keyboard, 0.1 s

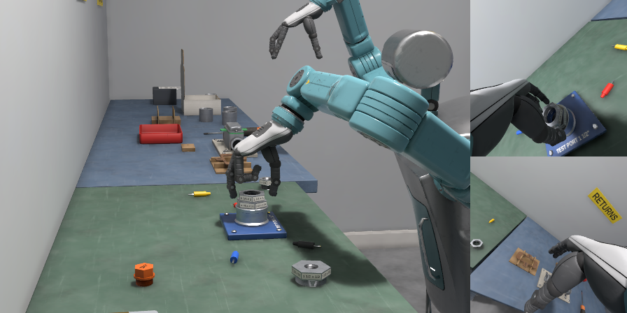R 163 90 1780, 0 100 0, -100 0 5, 96, tips 15 -12 123, 21 106 124, 4 106 125. L 37 323 1244, 0 100 0, 97 0 23, 41, tips 15 -9 125, 15 -87 125, 7 -43 74. Base. Camera 397, 0 20 98, 100 0 0

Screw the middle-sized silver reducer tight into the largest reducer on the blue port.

L> s1 q8 x1
